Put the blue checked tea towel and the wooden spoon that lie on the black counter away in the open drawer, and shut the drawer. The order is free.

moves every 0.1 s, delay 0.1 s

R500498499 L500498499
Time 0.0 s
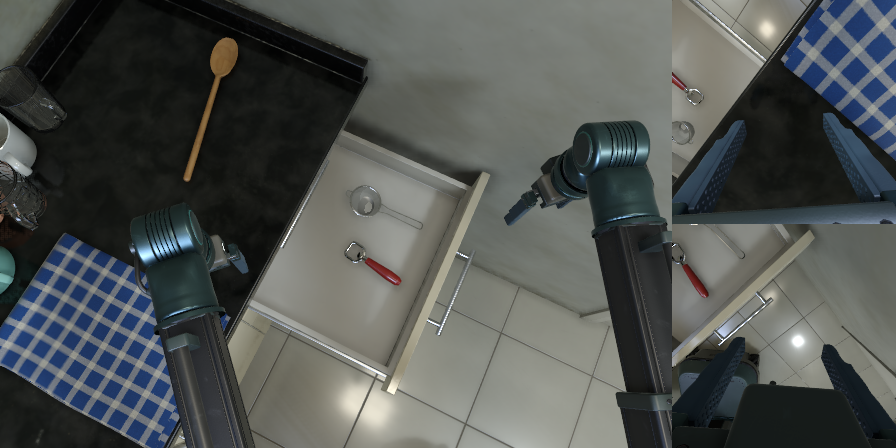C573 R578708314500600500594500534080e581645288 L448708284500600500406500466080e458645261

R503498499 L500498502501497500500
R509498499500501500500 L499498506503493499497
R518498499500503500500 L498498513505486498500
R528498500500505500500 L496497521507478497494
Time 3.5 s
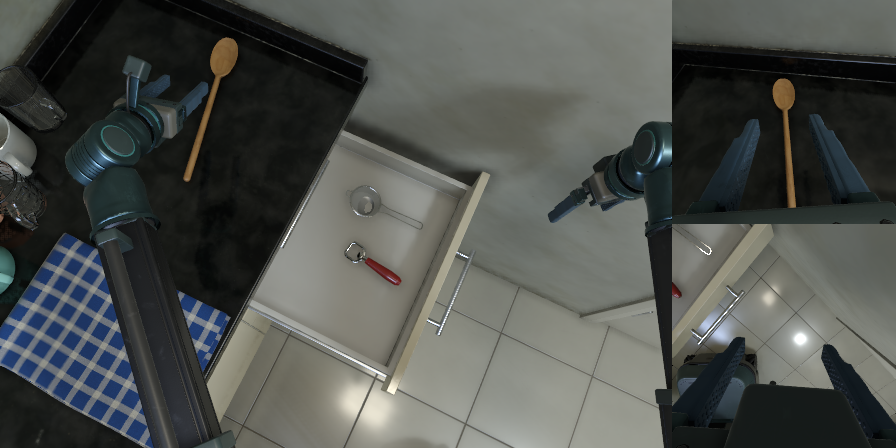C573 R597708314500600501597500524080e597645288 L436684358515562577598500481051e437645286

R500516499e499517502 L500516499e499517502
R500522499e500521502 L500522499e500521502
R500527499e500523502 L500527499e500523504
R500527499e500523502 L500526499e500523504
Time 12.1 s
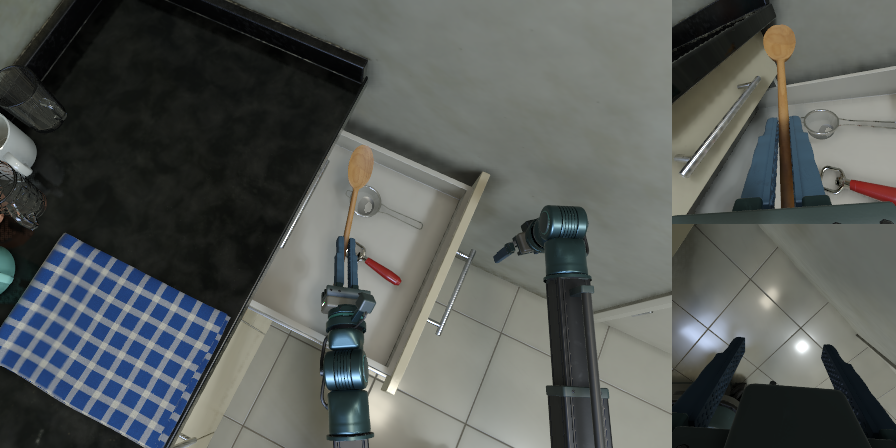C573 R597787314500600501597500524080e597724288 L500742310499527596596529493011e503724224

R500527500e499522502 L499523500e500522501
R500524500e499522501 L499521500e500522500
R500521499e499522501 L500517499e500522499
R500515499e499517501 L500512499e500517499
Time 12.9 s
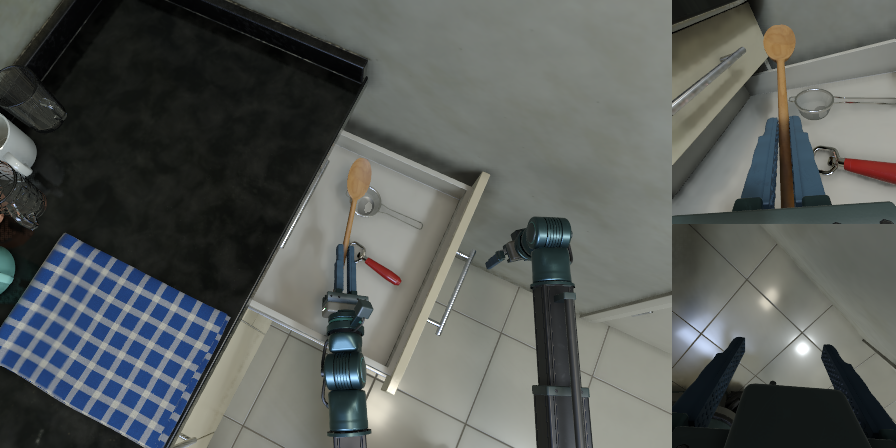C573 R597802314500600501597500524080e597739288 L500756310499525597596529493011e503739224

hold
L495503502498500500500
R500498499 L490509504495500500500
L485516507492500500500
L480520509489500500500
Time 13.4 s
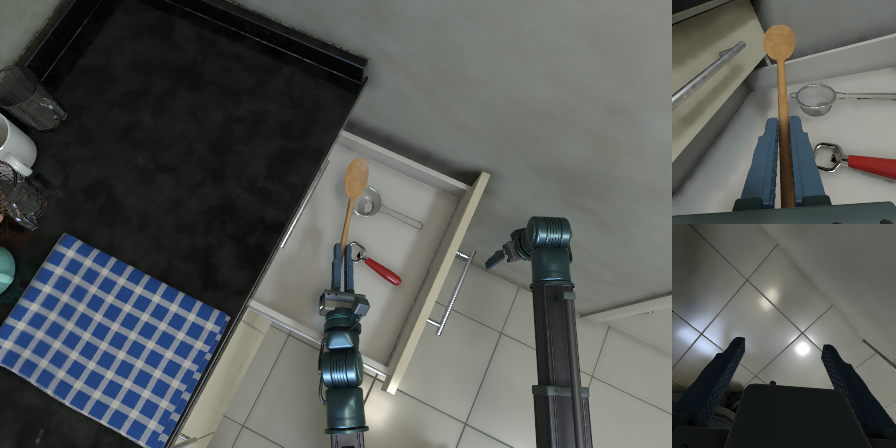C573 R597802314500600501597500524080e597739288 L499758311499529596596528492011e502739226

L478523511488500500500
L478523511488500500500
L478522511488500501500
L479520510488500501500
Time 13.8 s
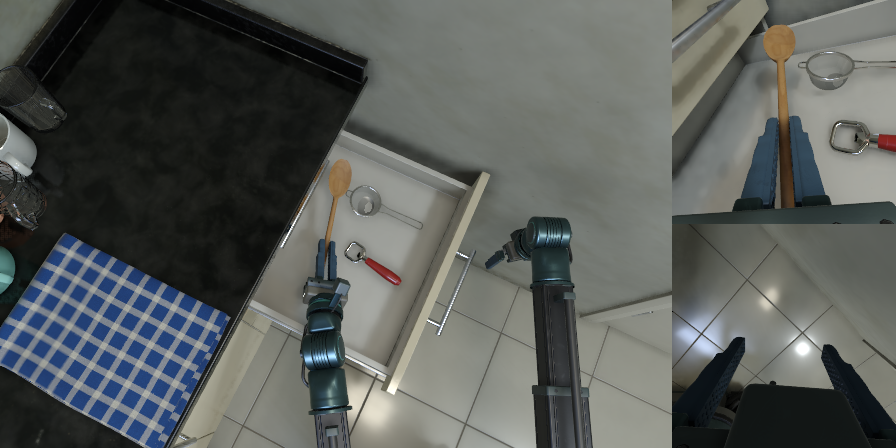C573 R597802314500600501597500524080e597739288 L490767315500544590596527487011e494739234

L482517509490500500500
L486513507492500500500
L490508505494499500500
L493504502
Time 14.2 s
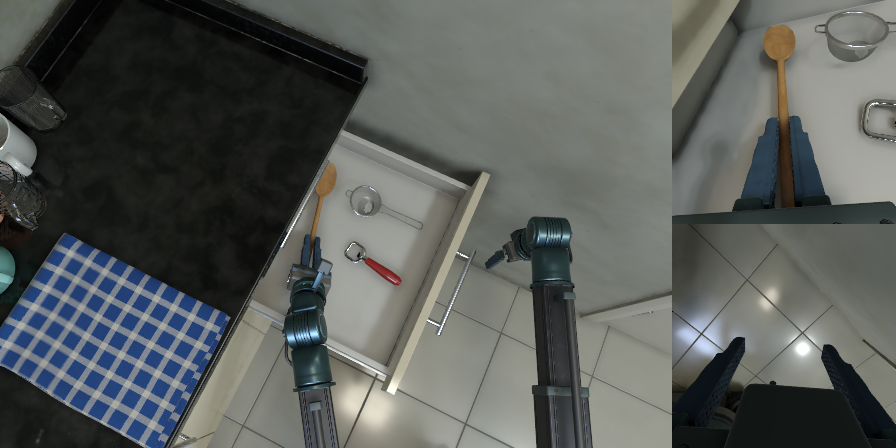C573 R597802314500600501597500524080e597739288 L481776320499558581595525483011e487739245

L497500500499500500500
hold
L500498500
hold
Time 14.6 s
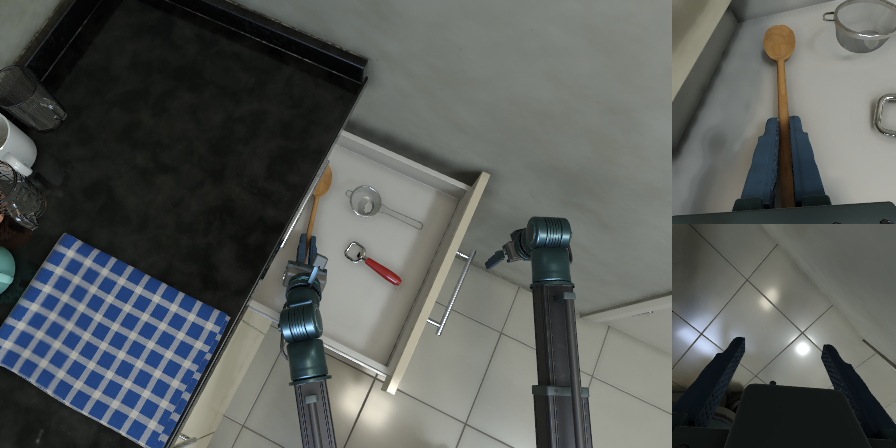C573 R597802314500600501597500524080e597739288 L480777320499560580595524483011e486739245

hold
hold
L500498499500500500519
hold
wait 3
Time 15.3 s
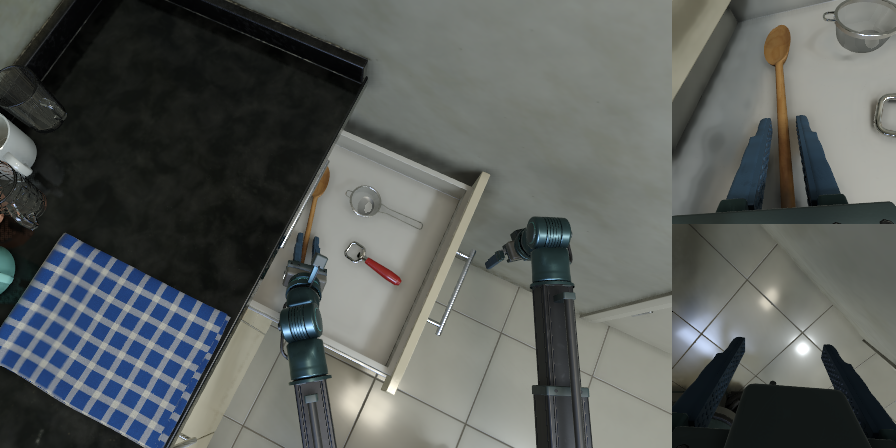C573 R597802314500600501597500524080e597739288 L480777320499560580595524483029e486739245

hold
L500493499503500500500
L501484499508500500500
L510475494512500500500
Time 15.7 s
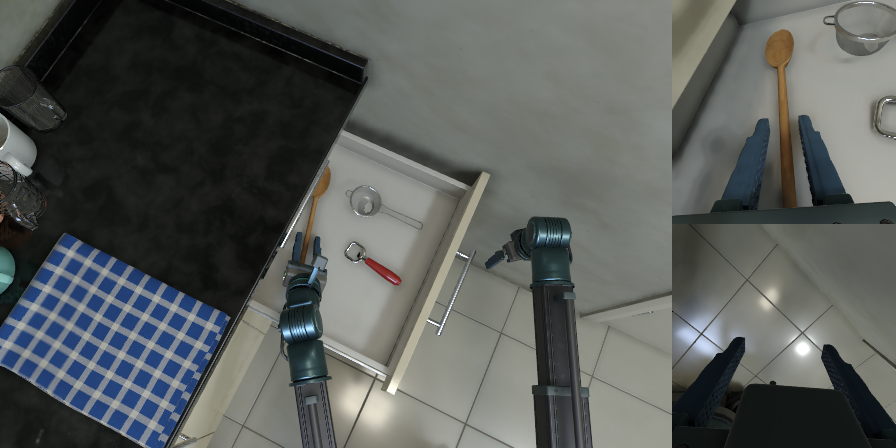C573 R597802314500600501597500524080e597739288 L480776320499557582595525484030e486739245

L525468486516500500500
L536464480518500500500
L539464478517500500500
L533469481514500500500
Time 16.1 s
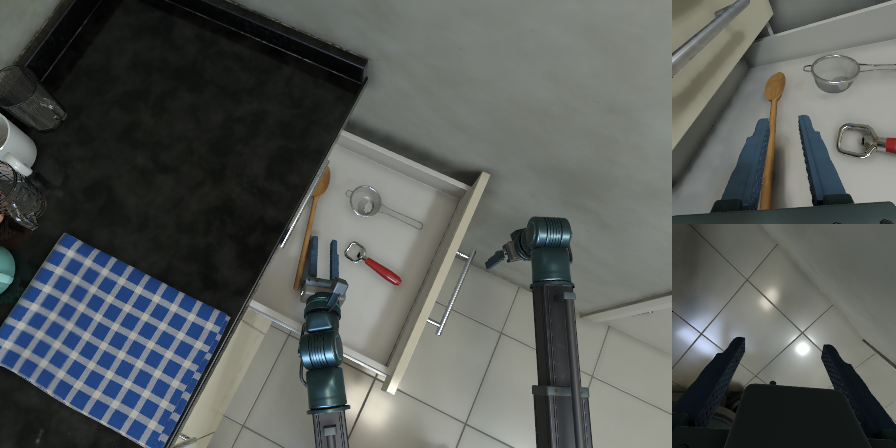C573 R597802314500600501597500524080e597739288 L492763314499537593595528490030e494739233

L523478487510500499500
L513486493506500499500
L505493497
hold
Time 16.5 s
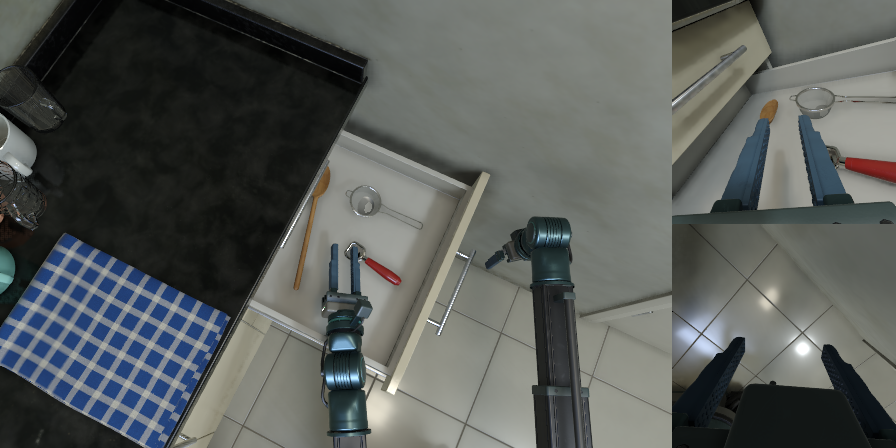C573 R597802314500600501597500524080e597739288 L500756310499525597596529494030e504739224

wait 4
L500498499
hold
hold
R500497500 L500497499
R500494500e500496501 L500494499e499496500
R500489499e500491501 L499489499e499491500
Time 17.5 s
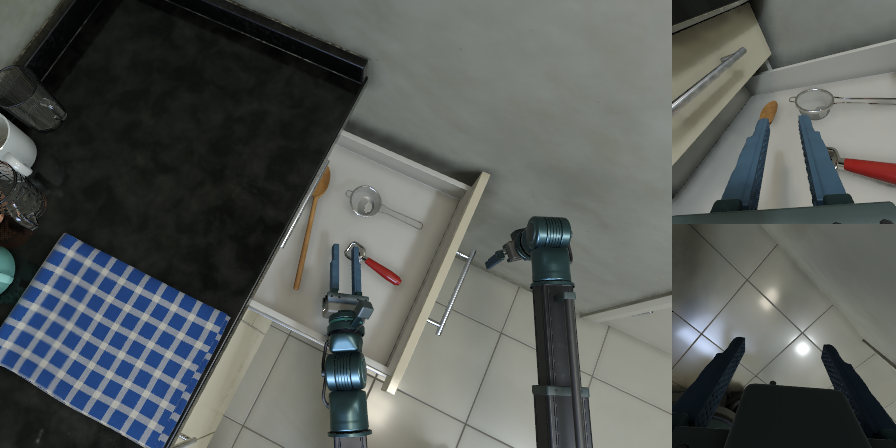C573 R597802314500600501597500524080e597739288 L500755310499525597596529494030e504739224

R500484499e500486501 L499484499e499486500
R500480499e500482501 L500480499e500482500
R500476500e500480502 L500476499e500480500
R500472499e500478501 L500472499e500478500
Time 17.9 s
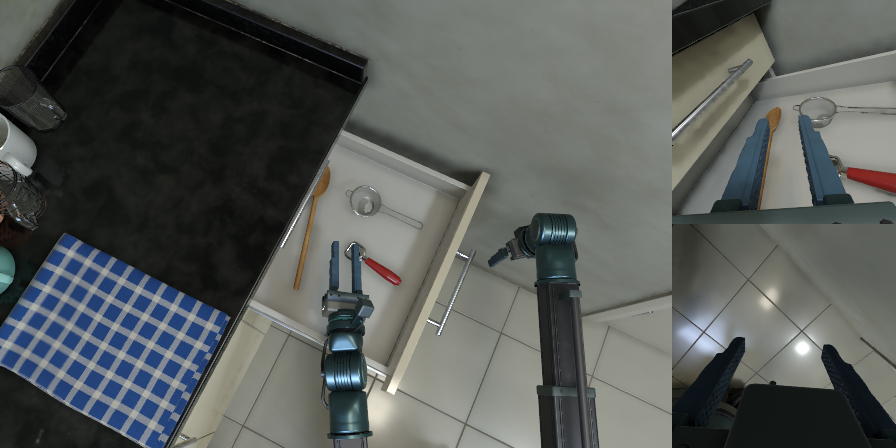C573 R597796314500600501597500524080e597734288 L500749309499525597596529494030e503734224

R500468499e500477501 L500468500e499477499
R500468499e500477501 L500470500e500477500
R500470500e499478502 L500473499e500478500
R500468500e499478502 L500473499e500478500
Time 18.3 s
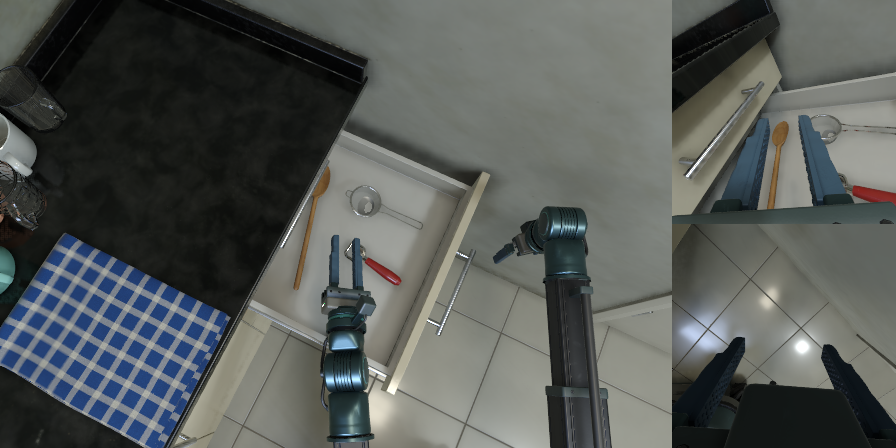C573 R597786314500600501597500524080e597724288 L500738310499524597596529494030e504724224

R500469500e499478502 L500473499e499478500
R500469499e499478501 L500474499e499478500
R500469499e499478501 L500474499e499478500
R499469499e499478501 L499473499e499478500
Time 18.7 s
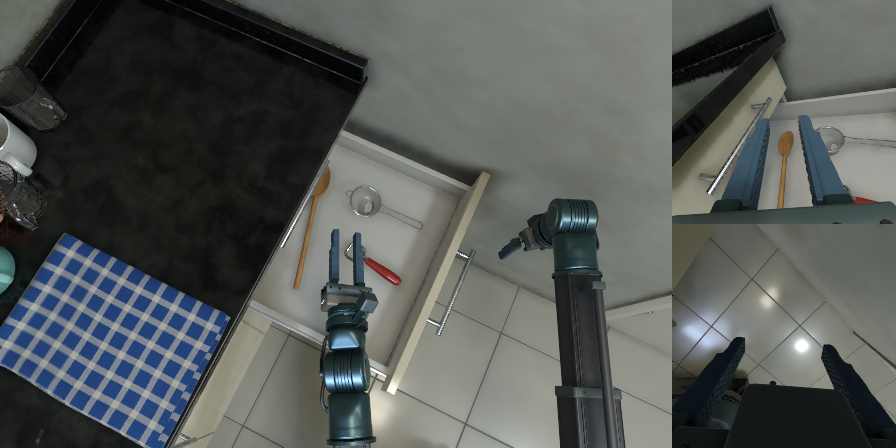C573 R597776314500600501597500524080e597714288 L500728310499524597596529494030e504714224

R499470499e499478502 L500473499e499478500
R500470499e500478501 L500474499e500478500
R500468500e500478502 L500472499e500478500
R500469500e500478502 L500472499e499478500
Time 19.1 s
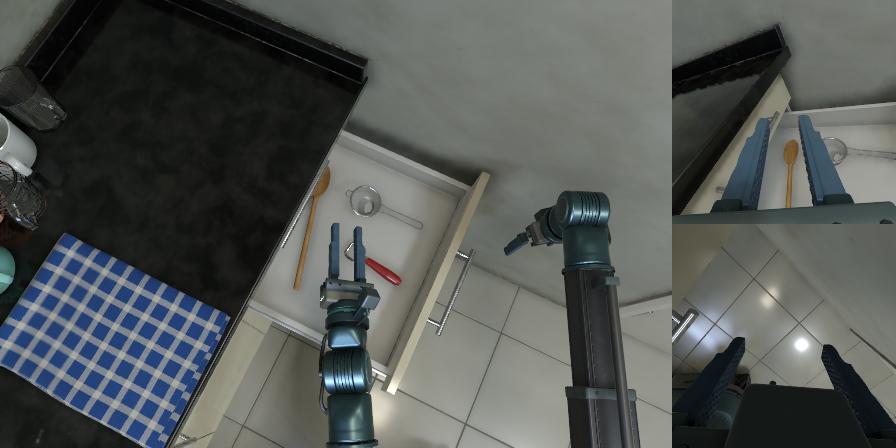C573 R597766314500600501597500524080e597704288 L500718310499524597596529494030e504704224

R500469499e499478501 L500474499e499478500
R500469499e500478501 L500473499e499478500
R500469499e500478501 L500473499e499478500
R500469499e500478502 L500473499e499478500
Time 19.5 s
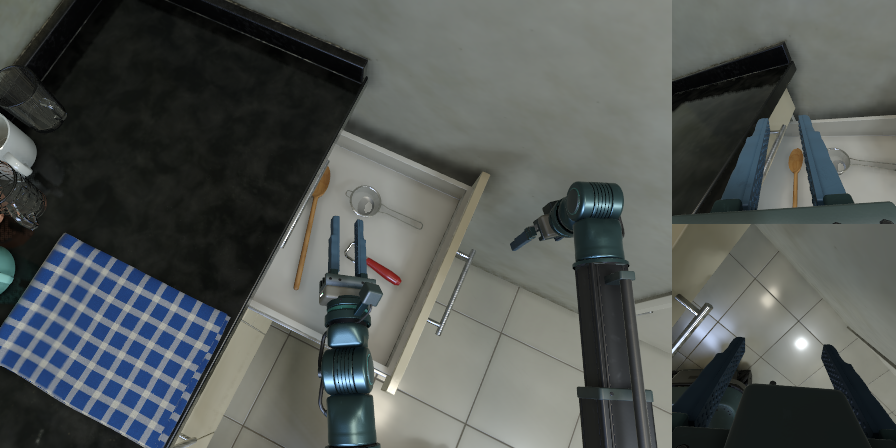C573 R597756314500600501597500524080e597694288 L500708310499524597596529494030e504694224

R500469499e499478501 L500473499e499478501
R500469499e499478502 L499474499e499478501
R500469500e499478502 L499474499e499478501
R499471500e499478502 L500475499e500478501
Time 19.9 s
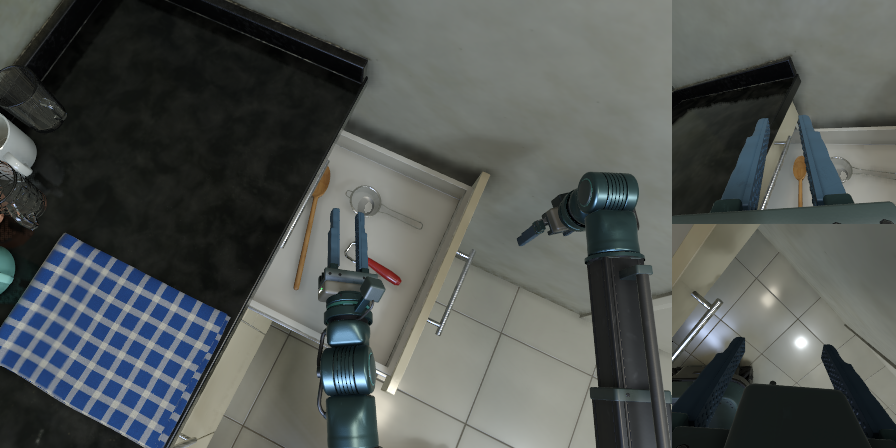C573 R597746314500600501597500524080e597684288 L500698309499524597596529494030e503684224

R499474499e499478501 L500478499e500478501
R500479499e500481501 L500482499e500481501
R500487499e500489501 L500488499e499489501
R500494499e500496501 L500494499e500496501
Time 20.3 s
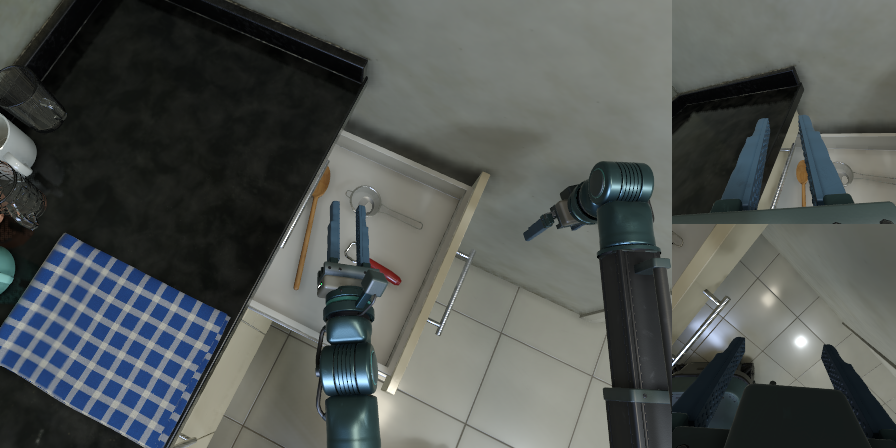C573 R597737314500600501597500524080e597674288 L500690309499525597596529493030e503674224

hold
hold
L492500496500501500503
L482502491499502499508
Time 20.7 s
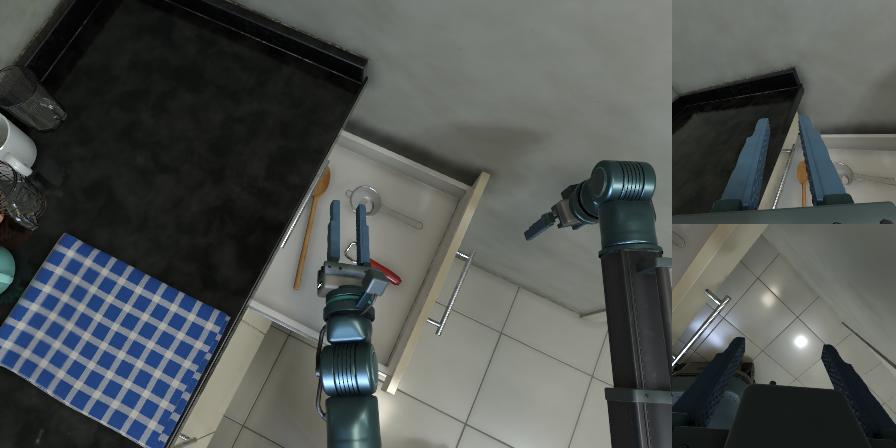C573 R597736314500600501597500524080e597673288 L499690309499526597596529493030e502673224

L467505483497503498500
L456507477496504497514
L448508473495505497500
L445508472495505497508
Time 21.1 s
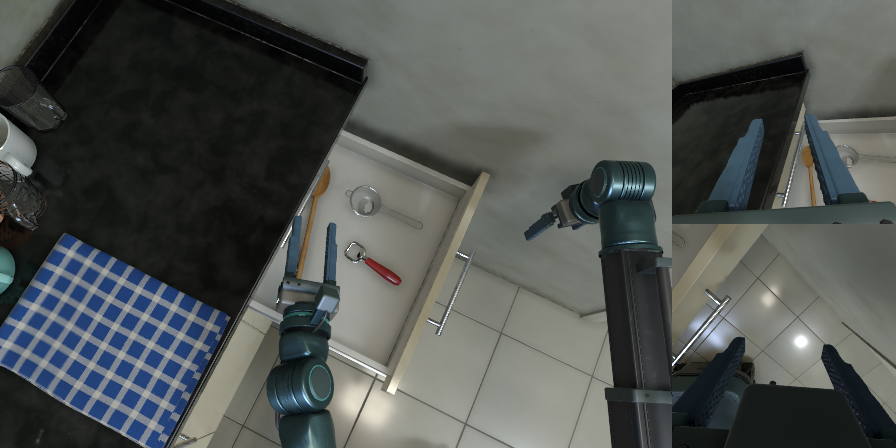C573 R597736314500600501597500524080e597673288 L485692302505530595596525487044e491673219

L445507472495505496500
L446507473495505496506
L446507473495505497500
L445507472496505497506
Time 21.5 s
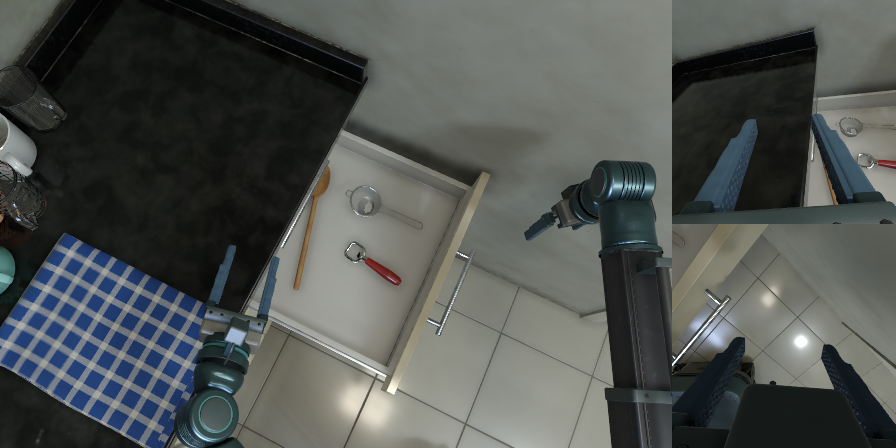C573 R597736314500600501597500524080e597673288 L462696290514536592596519478056e467673211

L445506472496506496500
L446506472496506496506
L445505473496505496500
L446505472496505496506
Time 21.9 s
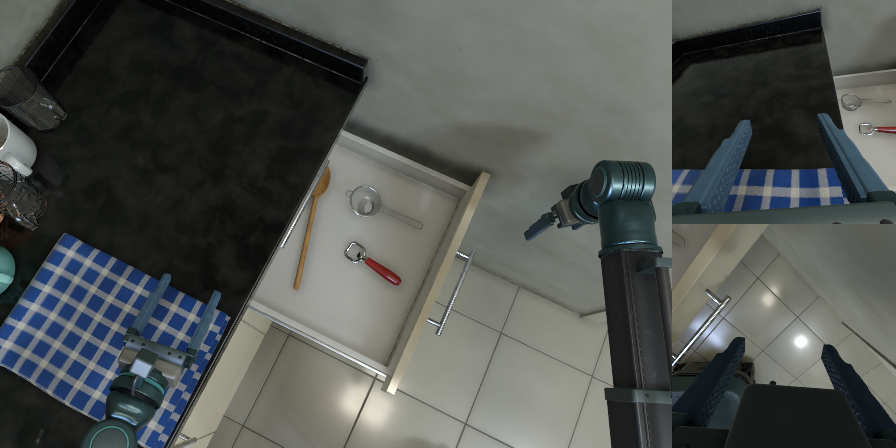C573 R597736314500600501597500524080e597673288 L436699276525541588594511468068e437673202

L446504472496506496500
L446504473496506496504
L451503476496505496500
L459502479497504497500
